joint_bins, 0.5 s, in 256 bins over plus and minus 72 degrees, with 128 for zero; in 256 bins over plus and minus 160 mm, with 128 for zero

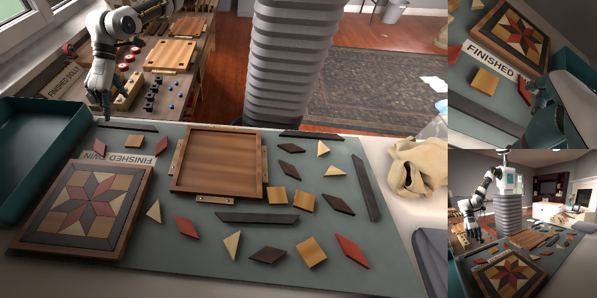R joints 21 39 65 48 -53 -19, 508 -538 99, 2 0 -100, 100 0 2, 72, tips 15 -12 123, 16 106 124, 6 44 75, -10 40 66, -22 39 60. Torso joints 382. Base. Camera 974 -114 538, -63 -10 -77, -18 98 1

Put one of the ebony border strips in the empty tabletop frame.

130 126 127 128 125 124 189 128 128 128 128 128 128 128 128 128 128 128 128 128 128 128 128 128 128 128
